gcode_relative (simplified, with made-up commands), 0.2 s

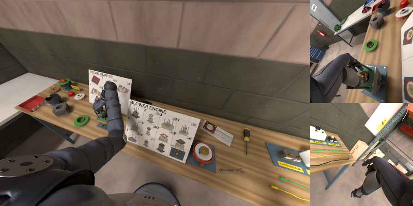R 69 -768 1056, 17 -29 -94, 47 -81 34, 62, tips 15 -6 124, 15 99 125, 6 44 74, -10 40 66, -22 40 59. L 474 503 979, -2 0 -100, 58 -81 -1, 10, tips 15 -29 125, 15 -64 125, 6 -44 74, -10 -40 66, -22 -39 59. Base. Camera 128 22 1555, 66 19 -72, 27 -96 0

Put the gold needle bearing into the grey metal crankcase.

T1 G91 G1 X0.0 Y0.0 Z0.0 A0.0 B0.0 C0.0 S61.7
T2 G91 G1 X-0.4 Y0.7 Z-8.5 A0.0 B0.0 C0.0 S10.2
T2 M100 (thumb) -1.0 0.0 -0.1
